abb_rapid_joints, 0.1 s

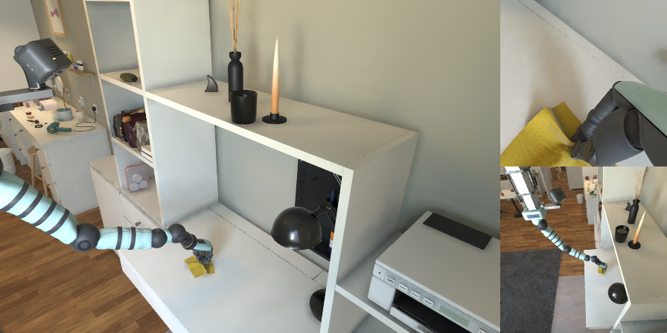R joints 20 28 52 -13 -44 -3, 613 -162 24, 0 1 -100, 100 -10 0, 0, tips 14 36 126, 21 49 125, 5 48 125, -11 47 122, -28 48 110. Torso joints 342. Base. Camera -12 -1134 1056, 61 65 -45, 73 -68 0
MoveAbsJ [20.4,28.3,52.3,-12.7,-43.7,-2.8], vmax, fine, tool0;
g_MoveTo 0.0;
Set_thumb [14.3,36.5,125.5];
Set_index [20.5,48.7,125.0];
Set_middle [5.0,48.4,125.4];
Set_ring [-10.8,47.3,122.0];
Set_little [-28.3,48.1,109.5];
Set_torso [342.4];
Set_base [0.0,0.0,0.0];

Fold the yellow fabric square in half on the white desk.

MoveAbsJ [20.6,27.7,55.4,-13.7,-42.9,-1.9], vmax, fine, tool0;
Set_thumb [15.6,51.6,120.9];
Set_index [19.7,43.2,122.6];
Set_middle [5.0,45.0,123.6];
Set_ring [-10.3,47.3,122.0];
Set_little [-28.3,48.0,109.5];
Set_base [-0.2,0.0,0.0];
